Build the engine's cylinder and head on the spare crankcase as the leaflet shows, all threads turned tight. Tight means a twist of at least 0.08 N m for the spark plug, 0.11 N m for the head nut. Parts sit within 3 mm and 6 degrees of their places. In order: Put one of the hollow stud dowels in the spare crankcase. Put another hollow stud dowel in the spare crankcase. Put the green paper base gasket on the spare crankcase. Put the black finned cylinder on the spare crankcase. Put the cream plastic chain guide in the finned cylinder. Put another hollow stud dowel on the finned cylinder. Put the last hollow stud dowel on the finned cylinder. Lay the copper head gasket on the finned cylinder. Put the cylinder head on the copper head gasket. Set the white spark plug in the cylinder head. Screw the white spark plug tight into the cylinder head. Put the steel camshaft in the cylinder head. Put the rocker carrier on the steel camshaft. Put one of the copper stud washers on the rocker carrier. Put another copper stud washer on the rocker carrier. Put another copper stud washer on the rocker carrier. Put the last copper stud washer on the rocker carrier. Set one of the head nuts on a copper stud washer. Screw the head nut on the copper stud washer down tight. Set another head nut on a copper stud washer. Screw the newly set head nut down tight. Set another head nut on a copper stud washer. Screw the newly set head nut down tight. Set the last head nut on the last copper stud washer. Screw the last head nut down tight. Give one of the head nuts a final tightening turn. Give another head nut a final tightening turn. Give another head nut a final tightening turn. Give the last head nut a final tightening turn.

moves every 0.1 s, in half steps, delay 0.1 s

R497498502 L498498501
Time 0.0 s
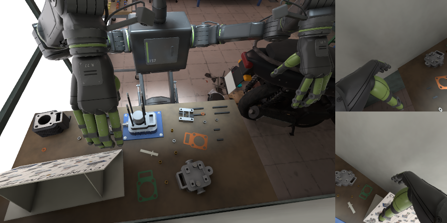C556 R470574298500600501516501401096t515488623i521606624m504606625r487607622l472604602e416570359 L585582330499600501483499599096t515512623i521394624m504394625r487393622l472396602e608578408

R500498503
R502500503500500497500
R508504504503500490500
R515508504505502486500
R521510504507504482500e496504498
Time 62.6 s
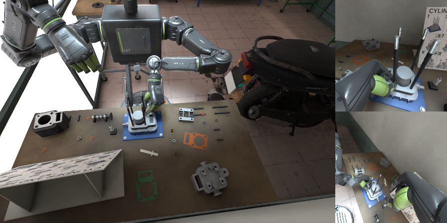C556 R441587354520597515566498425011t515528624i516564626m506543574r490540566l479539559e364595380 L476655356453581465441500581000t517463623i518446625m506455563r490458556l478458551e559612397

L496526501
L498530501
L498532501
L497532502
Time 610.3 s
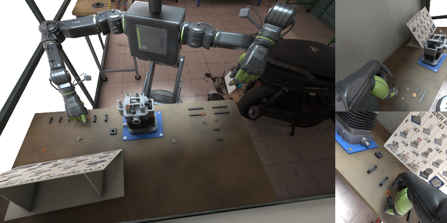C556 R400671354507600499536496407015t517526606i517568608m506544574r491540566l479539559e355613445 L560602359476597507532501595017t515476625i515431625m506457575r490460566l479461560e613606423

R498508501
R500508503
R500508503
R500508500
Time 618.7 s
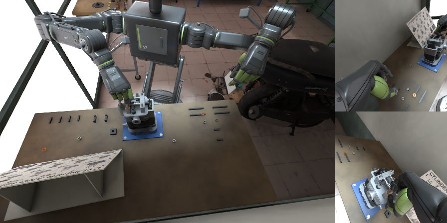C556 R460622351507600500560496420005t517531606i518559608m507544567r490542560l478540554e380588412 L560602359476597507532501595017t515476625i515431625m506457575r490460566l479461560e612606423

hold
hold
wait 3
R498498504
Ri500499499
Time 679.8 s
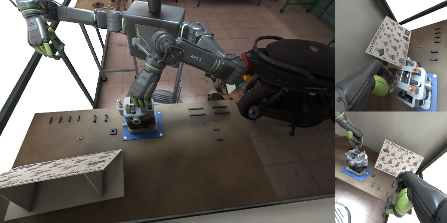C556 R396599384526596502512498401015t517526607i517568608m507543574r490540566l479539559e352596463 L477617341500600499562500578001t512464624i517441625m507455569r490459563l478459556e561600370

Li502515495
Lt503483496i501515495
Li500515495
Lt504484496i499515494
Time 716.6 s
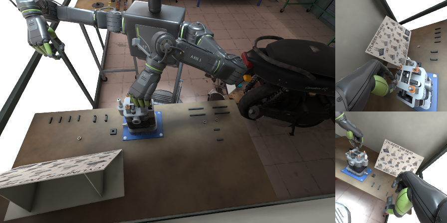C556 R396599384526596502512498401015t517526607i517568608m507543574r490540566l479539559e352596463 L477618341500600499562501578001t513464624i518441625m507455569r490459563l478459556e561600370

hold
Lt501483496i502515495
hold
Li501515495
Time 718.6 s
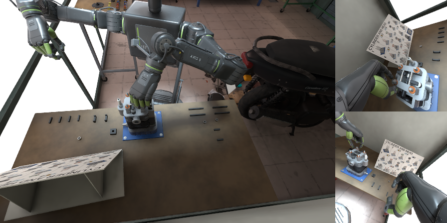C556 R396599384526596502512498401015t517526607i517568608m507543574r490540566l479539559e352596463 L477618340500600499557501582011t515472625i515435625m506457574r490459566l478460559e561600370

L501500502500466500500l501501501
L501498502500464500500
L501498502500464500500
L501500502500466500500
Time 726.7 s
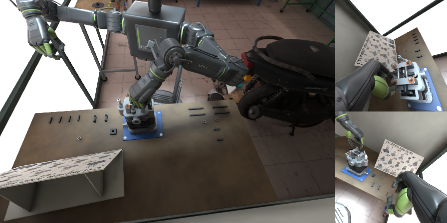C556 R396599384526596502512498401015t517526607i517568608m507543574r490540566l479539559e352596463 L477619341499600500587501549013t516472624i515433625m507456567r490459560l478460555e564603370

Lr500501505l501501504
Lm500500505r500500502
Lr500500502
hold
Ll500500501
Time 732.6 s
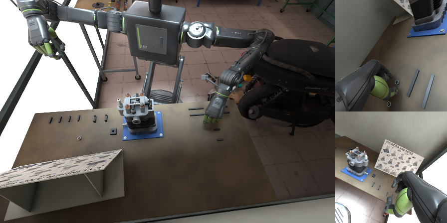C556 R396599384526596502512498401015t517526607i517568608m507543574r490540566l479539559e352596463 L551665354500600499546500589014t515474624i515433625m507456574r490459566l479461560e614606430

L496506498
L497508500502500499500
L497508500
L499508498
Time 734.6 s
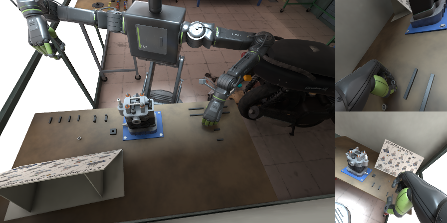C556 R396599384526596502512498401015t517526607i517568608m507543574r490540566l479539559e352596463 L550670353501600501547499588003t515467624i516442625m507456572r490459564l479461558e614608427

Li502514495m500500497l500500498
Lm500500497r500500497l501499498
Lm500500497l501499498
Lm500500497r500500497l500499498
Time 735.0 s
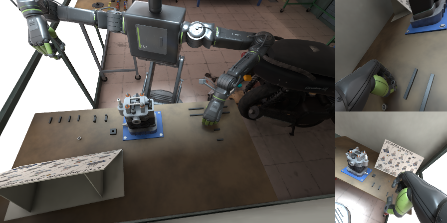C556 R396599384526596502512498401015t517526607i517568608m507543574r490540566l479539559e352596463 L550670353501600501547499588002t515466625i516443626m507456568r491460561l479461555e614608427

hold
L498484501m500500497r499499498l500500498
L494464502
L473444500500504500500
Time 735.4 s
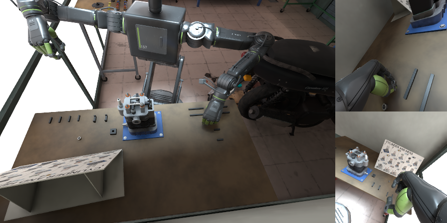C556 R396599384526596502512498401015t517526607i517568608m507543574r490540566l479539559e352596463 L550669353501600501547499588002t515466625i516443626m507456565r490459558l479460553e614607427

L450432500500508500500m500499499r500499499l500499499
L433430500500510500500
L422430499500512500500
L414430499500512500500r500499499
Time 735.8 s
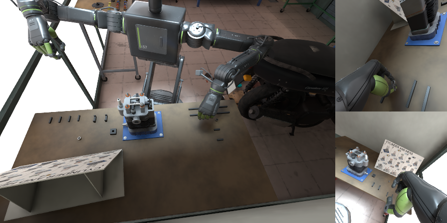C556 R396599384526596502512498401015t517526607i517568608m507543574r490540566l479539559e352596463 L541656353501600501551499586003t515466625i516443626m507455563r490458557l478459551e612609421

L414432502500512500500
L416436501500512500500
L417436499501512502500e447496412
L418434501501512502500
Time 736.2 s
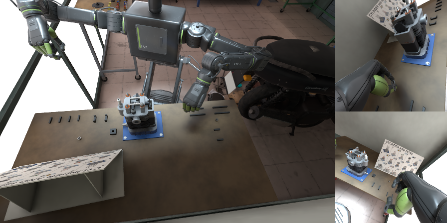C556 R396599384526596502512498401015t517526607i517568608m507543574r490540566l479539559e352596463 L522642353501600500558499581003t515466625i516443626m507455563r490457556l478459551e603613402

L417432502500512500500
L416434501500512500500
L414434502500512500500
L417434502500512500500
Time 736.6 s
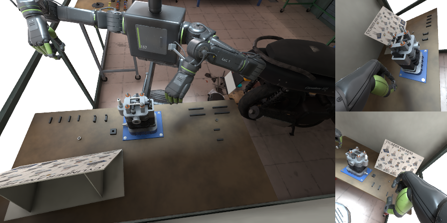C556 R396599384526596502512498401015t517526607i517568608m507543574r490540566l479539559e352596463 L504628354501600501566499576003t515466625i516443626m507455563r490457556l478459551e588609384

L418434501498512501500
L418434501498512501500
L420436503500510500500
L418436504500510500500
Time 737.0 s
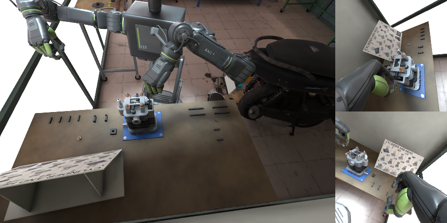C556 R396599384526596502512498401015t517526607i517568608m507543574r490540566l479539559e352596463 L486614354501600501572499569003t515466625i516443626m507455563r490457556l478459551e570601373

L415438503498512501500e416452481
L420462503498512501500e426464488
L426490501498510501500
L452520499498508501500
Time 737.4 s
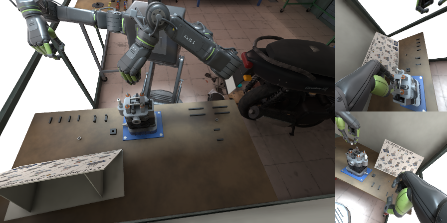C556 R396599384526596502512498401015t517526607i517568608m507543574r490540566l479539559e352596463 L467602354501600501578498563003t515466625i516443626m507455563r490457556l478459551e551592369

L483542500500506503500
L501544502501504502500
L504530502
L503514500
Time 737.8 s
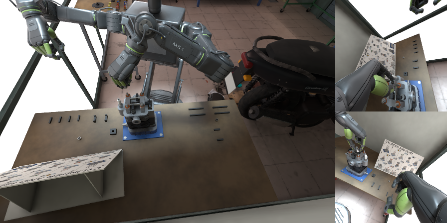C556 R396599384526596502512498401015t517526607i517568608m507543574r490540566l479539559e352596463 L460609354501600501581499559003t515466625i516443626m507455563r490457556l478459551e547596367

L501504502
hold
hold
L504498502
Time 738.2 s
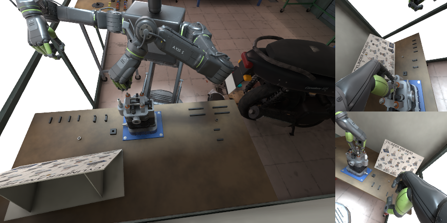C556 R396599384526596502512498401015t517526607i517568608m507543574r490540566l479539559e352596463 L460612354501600501581499559003t515466625i516443626m507455563r490457556l478459551e547597367

hold
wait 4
L505498504
hold
hold
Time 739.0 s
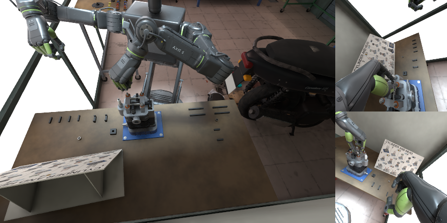C556 R396599384526596502512498401015t517526607i517568608m507543574r490540566l479539559e352596463 L460612354501600501581499559003t515466625i516443626m507455563r490457556l478459551e548597367

hold
L503500498
L504502495
L505504496
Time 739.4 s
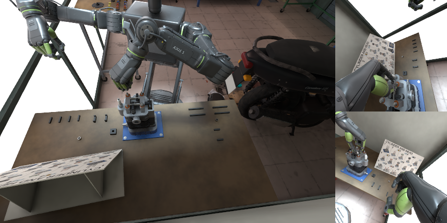C556 R396599384526596502512498401015t517526607i517568608m507543574r490540566l479539559e352596463 L461612354501600501581499559003t515466625i516443626m507455563r490457556l478459551e548597367

L505506496
L503506498
L503504500
hold
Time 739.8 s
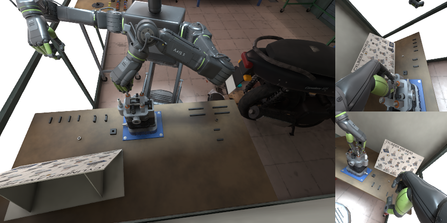C556 R396599384526596502512498401015t517526607i517568608m507543574r490540566l479539559e352596463 L461613353501600501581499559003t515466625i516443626m507455563r490457556l478459551e548598367

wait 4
L501500502
L500504500
L500508500
L501508502
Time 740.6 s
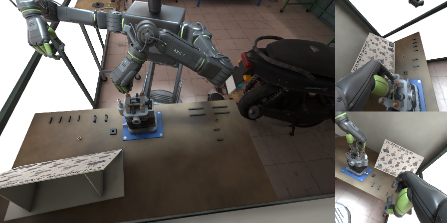C556 R396599384526596502512498401015t517526607i517568608m507543574r490540566l479539559e352596463 L461614353501600501581499559003t515466625i516443626m507455563r490457556l478459551e548599367

L501508502
L503508500
L503508500
L501506502t502486495i502512496
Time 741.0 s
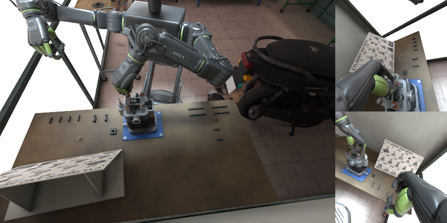C556 R396599384526596502512498401015t517526607i517568608m507543574r490540566l479539559e352596463 L461616353501600501581499559003t515466625i516443626m507455563r490457556l478459551e549600367

L501504502
hold
L503498500
hold
L501498502
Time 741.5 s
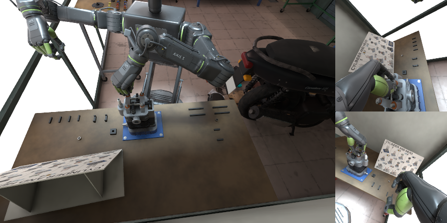C556 R396599384526596502512498401015t517526607i517568608m507543574r490540566l479539559e352596463 L461617353501600501581499559003t516466624i516443626m507455563r490457556l478459551e549601367

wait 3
Lt501490497i502510497m500500501r500500501l500500501
Lt500502500i500498500m500500502r500501502
Lt500505500i500495500m500500503l500501502
Lr500501502l501501502
Lt501502500i499497500m500500502r500500502
Lm500500502r500500502l501500502
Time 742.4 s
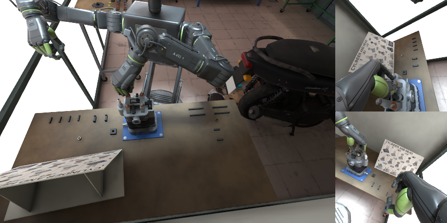C556 R396599384526596502512498401015t517526607i517568608m507543574r490540566l479539559e352596463 L460617353501600501581499559009t516471624i516439626m507455566r490458558l478460553e549600367

Lt501500500
Lt501495499i501504499m500500502r500500501
Lt501488498i502511498r500500501l500500501
Lt501483496i503517496
Lt497485496i502516496r500500501
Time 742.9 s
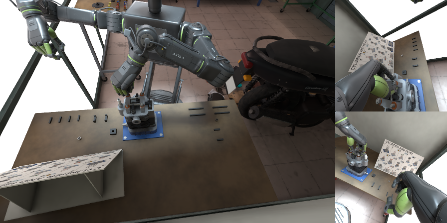C556 R396599384526596502512498401015t517526607i517568608m507543574r490540566l479539559e352596463 L460617353501600501581499559005t517468624i516442625m507455568r490458561l479460555e549601367

Lt497485496i502515495
Lm500500501
Lt498484495i503515494
Lt499483495l500500501
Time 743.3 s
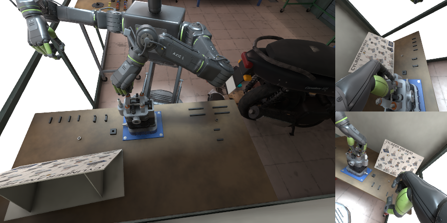C556 R396599384526596502512498401015t517526607i517568608m507543574r490540566l479539559e352596463 L460617353501600501581499559003t515467625i516444626m507455569r490458561l479460555e549600367

Lt499482495i503515494
Li503515495
Lt501481496i503515495
Li501516495
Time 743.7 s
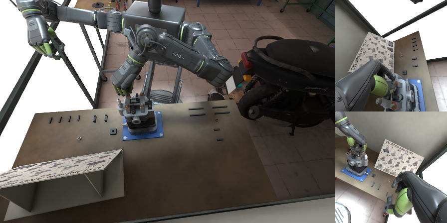C556 R396599384526596502512498401015t517526607i517568608m507543574r490540566l479539559e352596463 L460617353501600501581499559002t512467625i519444626m507455570r490458562l478460556e549600367

Lt496496500i503502500
Lt495499499i504499499
Lt494500499i504498499r500500501
Lt498502499i502496499
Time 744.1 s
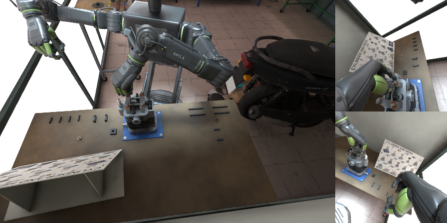C556 R396599384526596502512498401015t517526607i517568608m507543574r490540566l479539559e352596463 L461617353501600501581499559000t506465625i525446626m507455570r490458562l478460556e549600367

Lt504505500i496494501
Lt510506500i491494500
Lt512505500i489496500
Lt509500499i493500499
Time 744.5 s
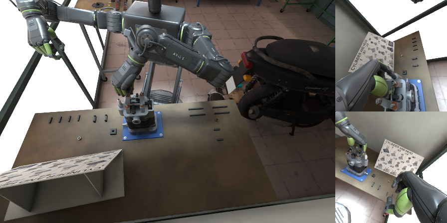C556 R396599384526596502512498401015t517526607i517568608m507543574r490540566l479539559e352596463 L460617353501600501581499559005t506468624i525441626m507455570r490458562l478460556e549601367

Lt505492498i498508498
Lt502485497i502515497
Lt501483496i503517496
Lt497485496
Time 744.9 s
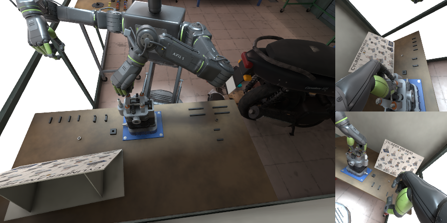C556 R396599384526596502512498401015t517526607i517568608m507543574r490540566l479539559e352596463 L460617353501600501581499559004t517468624i516442625m507455570r490458562l478460556e549601367

hold
Lt498484495i501515494
Li502515494
Lt501483496
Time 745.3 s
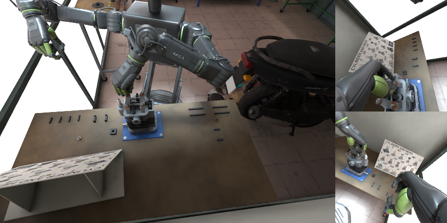C556 R396599384526596502512498401015t517526607i517568608m507543574r490540566l479539559e352596463 L460617353501600501581499559003t512467624i518444626m507455570r490458562l478460556e549600367

Lt502482496
Lt503482496i500515494
Li500515495
hold
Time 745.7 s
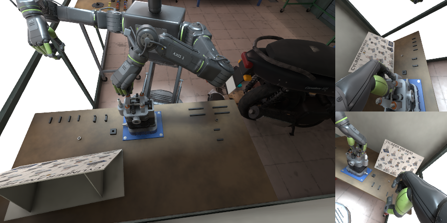C556 R396599384526596502512498401015t517526607i517568608m507543574r490540566l479539559e352596463 L460617353501600501581499559000t509465625i521445626m507455570r490458562l478460556e549600367

Lt497498500i504500500
Lt495501500i504497500
Lt496502500i503496500
Lt502504500i499495500
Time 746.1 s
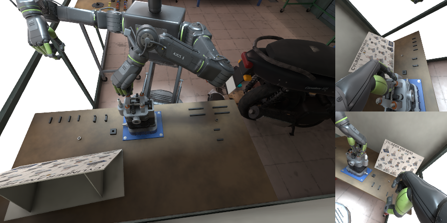C556 R396599384526596502512498401015t517526607i517568608m507543574r490540566l479539559e352596463 L461617353501600501581499559000t505464625i526446626m507455570r490458562l478460556e549600367

Lt508506500i493494500
Lt512505500i489495500
Lt510502500i491498500
Lt506496499i495504499
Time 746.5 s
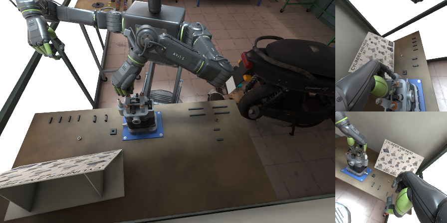C556 R396599384526596502512498401015t517526607i517568608m507543574r490540566l479539559e352596463 L460617353501600501581499559008t511470625i521439626m507455570r490458562l478460556e549601367

Lt502488497i500512497
Lt501483496i502517496
Lt498485496i503516496
Lt498485496i503515495
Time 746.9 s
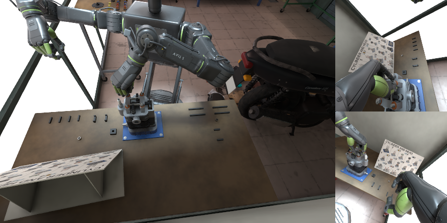C556 R396599384526596502512498401015t517526607i517568608m507543574r490540566l479539559e352596463 L460617353501600501581499559004t516467624i516443626m507455570r490458562l478460556e549601367

Lt498485495i503515494
Lt499484495i502515494
Lt500483495i502515494
Lt501482495i503515494
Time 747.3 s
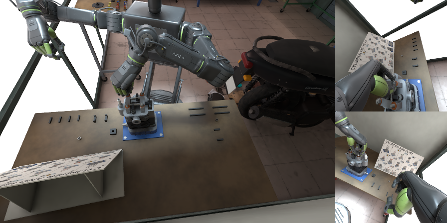C556 R396599384526596502512498401015t517526607i517568608m507543574r490540566l479539559e352596463 L460617353501600501581499559003t512467624i517444626m507455570r490458562l478460556e549601367

Lt502482496
Lt503482496i501515495
Li499515495
Lt497497500i503501500
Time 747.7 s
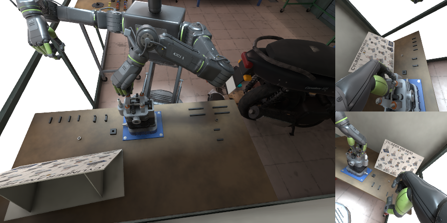C556 R396599384526596502512498401015t517526607i517568608m507543574r490540566l479539559e352596463 L461617353501600501581499559000t509465625i522446626m507455570r490458562l478460556e549601367

Lt495500500i504499500
Lt495501500i504497500
Lt500503500i501496500
Lt505505500i495494500
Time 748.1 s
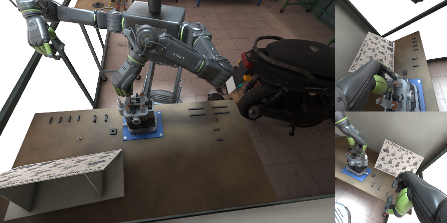C556 R396599384526596502512498401015t517526607i517568608m507543574r490540566l479539559e352596463 L460617353501600501581499559000t504465625i527445626m507455570r490458562l478460556e549601367

Lt511506500i490494500
Lt511504499i489496500
Lt508499499i494501499
Lt504491498i499509498
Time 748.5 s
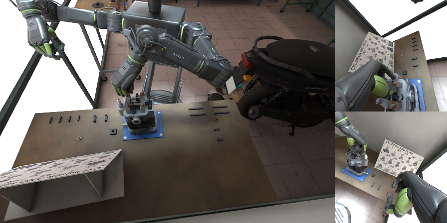C556 R396599384526596502512498401015t517526607i517568608m507543574r490540566l479539559e352596463 L460617353501600501581499559009t513470625i518439626m507455570r490458562l478460556e549601367

Lt502484496i502516496
Lt497484496i502516496
Lt497485496
Li503515495
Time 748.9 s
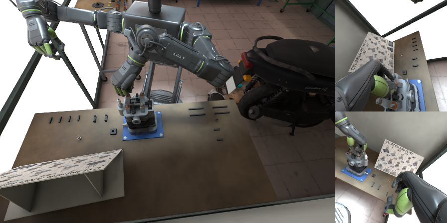C556 R396599384526596502512498401015t517526607i517568608m507543574r490540566l479539559e352596463 L460617353501600501581499559003t516467624i516443626m507455570r490458562l478460556e549600367

Lt499484495i503515494
L504500499t500483495i503516494
hold
Lt502482496i503515495
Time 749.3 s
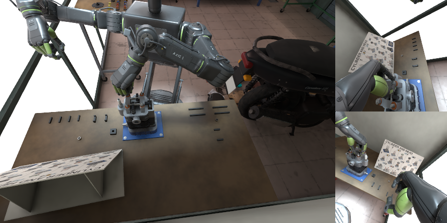C556 R396599384526596502512498401015t517526607i517568608m507543574r490540566l479539559e352596463 L460617353501600501581499559003t512467624i518444626m507455570r490458562l478460556e549601367

hold
Lt503482496i501515494
Lt497497500i502501500
Lt496499500i503499500
